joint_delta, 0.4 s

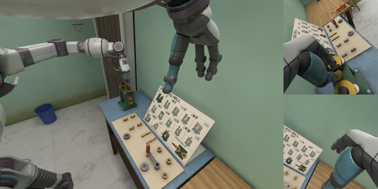R joints 12 120 20 118 -79 59 -140, 579 -381 566, 0 0 -100, 100 0 0, 119, tips 21 -14 152, 30 130 154, 6 130 155. L joints 98 55 -87 87 118 -71 -66, 701 269 249, 0 3 -100, 5 100 3, 7, tips 22 -45 153, 34 -72 154, 9 -72 154. Torso joints 534. Camera 311 -566 721, 46 70 -56, 83 -55 -1

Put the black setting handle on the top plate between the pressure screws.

Rt500500500i500500500m500500500 L499498500500499501501493t502476491i498513495m499511495
